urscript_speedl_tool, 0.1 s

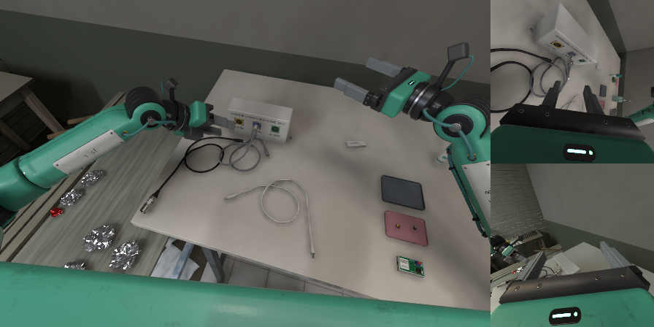R 244 301 466, -65 7 76, 76 0 65, 110. L -58 461 458, 72 61 33, 69 -69 -22, 46. Camera 603, 0 80 59, 100 0 0

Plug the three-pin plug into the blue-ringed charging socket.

halt
